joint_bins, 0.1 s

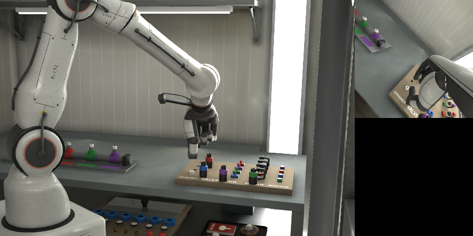R joints 16 10 115 33 54 -106, 577 -19 73, -1 0 -100, 71 71 -1, 13, tips 25 42 154, 25 92 157, 9 61 105, -14 57 94, -30 56 84. Torso joints 459. Base. Camera -445 -993 472, 69 70 -19, 71 -70 1

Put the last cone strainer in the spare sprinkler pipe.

128 131 130 133 124 123 20 128 127 128 128 129 127 128 128 128 128 128 128 128 128 128 128 128 128 128
